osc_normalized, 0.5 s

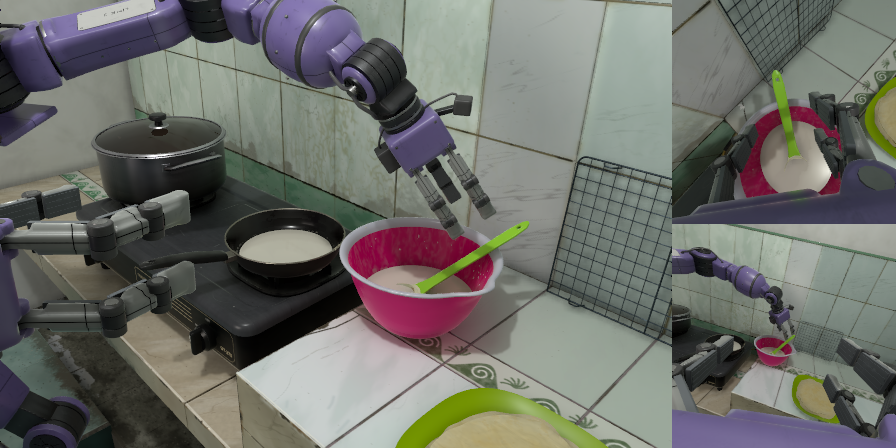R 522 -306 1116, 56 82 -7, 83 -56 2, 128. L 855 116 940, 55 9 -83, 15 -99 -1, 80. Camera 698 -708 1313, -4 89 -45, 100 4 0

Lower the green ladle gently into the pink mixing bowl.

[0.000, 0.000, 0.000, 0.000, 0.000, 0.000, -1.00, -0.331, -0.035, 0.419, -0.161, 0.152, -0.087, -1.00]
